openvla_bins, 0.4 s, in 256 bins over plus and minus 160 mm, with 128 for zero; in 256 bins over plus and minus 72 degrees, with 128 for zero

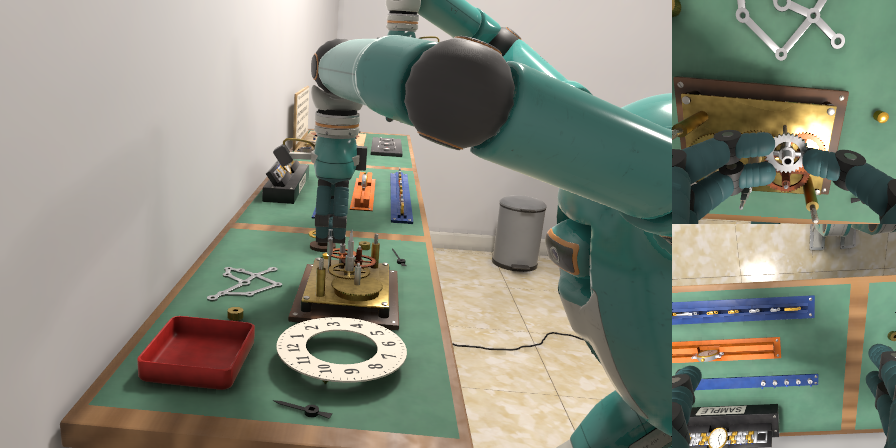R 117 -223 1224, -5 95 29, -8 29 -95, 126, tips 0 -75 146, 12 74 147, -12 74 147. L -6 21 883, -5 95 30, 5 -30 95, 18, tips 0 22 130, 12 -14 130, -12 -13 131. Base. Camera 355, 5 -95 -30

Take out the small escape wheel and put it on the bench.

128 128 128 128 128 128 255 128 128 128 128 128 128 128 128 128 117 102 140 128 128 128 7 128 128 128 128 128 128 128 128 128 128 128 128
